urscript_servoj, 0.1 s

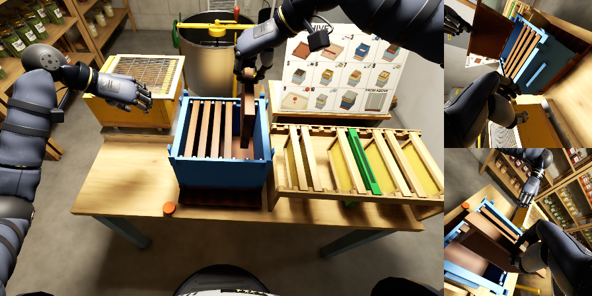R joints 97 40 -85 94 109 -63 -36, 555 -83 391, 17 -2 -98, 8 100 0, 8, tips 15 31 124, 15 62 125, 7 45 63, -10 43 56, -22 42 51. L joints 41 35 -16 93 75 -90 -75, 582 232 276, 41 -3 -91, 7 100 0, 36, tips 15 -21 125, 21 -72 126, 4 -73 126, -12 -73 122, -27 -75 109. Torso joints 700. Base. Camera 124 -2 702, 59 -2 -81, -4 -100 0
servoj([1.6991, 0.7038, -1.4906, 1.6408, 1.8948, -1.0934, -0.6346]) # right
rq_move(235) # right
set_thumb([0.015, 0.031, 0.124]) # right
set_index([0.015, 0.062, 0.125]) # right
set_middle([0.007, 0.045, 0.063]) # right
set_ring([-0.010, 0.043, 0.056]) # right
set_little([-0.022, 0.042, 0.051]) # right
servoj([0.7086, 0.6096, -0.2811, 1.6311, 1.3160, -1.5758, -1.3154]) # left
rq_move(159) # left
set_thumb([0.015, -0.021, 0.125]) # left
set_index([0.021, -0.072, 0.126]) # left
set_middle([0.004, -0.073, 0.126]) # left
set_ring([-0.012, -0.073, 0.122]) # left
set_little([-0.027, -0.075, 0.109]) # left
set_torso([0.700])
set_base([0.000, 0.000, 0.0000])

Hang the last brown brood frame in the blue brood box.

servoj([1.6886, 0.6847, -1.4930, 1.6355, 1.8776, -1.0759, -0.6240]) # right
rq_move(255) # right
set_thumb([0.017, 0.050, 0.118]) # right
set_index([0.019, 0.043, 0.118]) # right
set_ring([-0.010, 0.044, 0.055]) # right
set_little([-0.021, 0.042, 0.051]) # right
servoj([0.7076, 0.6098, -0.2804, 1.6333, 1.3165, -1.5759, -1.3140]) # left
set_thumb([0.015, -0.020, 0.125]) # left
set_little([-0.027, -0.074, 0.109]) # left
